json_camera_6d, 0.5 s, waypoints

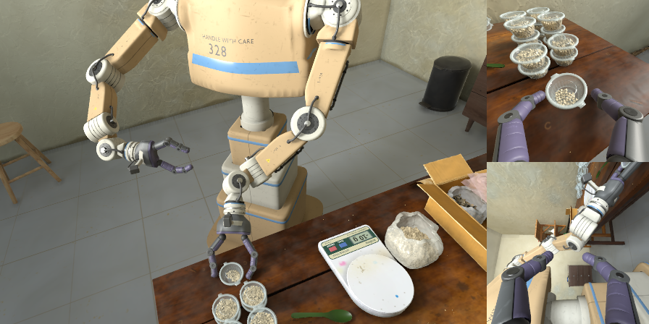R -162 -10 873, 97 12 -18, 3 75 66, 46, tips 0 -31 146, 0 31 147. L -30 286 791, -4 96 -29, -99 1 15, 74, tips 0 46 146, 0 -45 146. Camera 1458, -10 -76 -65
{"right": {"position": [-0.162, -0.010, 0.873], "rotation": [-0.221, 0.649, -0.728, 0.029, 0.751, 0.660], "gripper": 0.046, "thumb": [0.000, -0.031, 0.146], "index": [0.000, 0.031, 0.147]}, "left": {"position": [-0.030, 0.286, 0.791], "rotation": [-0.150, -0.291, -0.945, -0.988, 0.008, 0.154], "gripper": 0.074, "thumb": [0.000, 0.046, 0.146], "index": [0.000, -0.045, 0.146]}}

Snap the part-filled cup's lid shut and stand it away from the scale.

{"right": {"position": [-0.162, -0.010, 0.873], "rotation": [-0.221, 0.649, -0.728, 0.027, 0.750, 0.661], "gripper": 0.046, "thumb": [0.000, -0.031, 0.146], "index": [0.000, 0.032, 0.146]}, "left": {"position": [-0.028, 0.247, 0.803], "rotation": [-0.150, -0.287, -0.946, -0.988, 0.007, 0.155], "gripper": 0.074, "thumb": [0.000, 0.046, 0.146], "index": [0.000, -0.045, 0.146]}}
